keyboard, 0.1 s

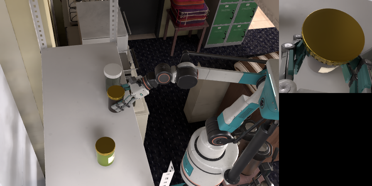R -25 1074 854, -79 60 -15, -19 1 98, 71. Camera 1502, 6 76 64, 100 -8 0

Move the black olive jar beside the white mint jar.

> d1 f6 x10
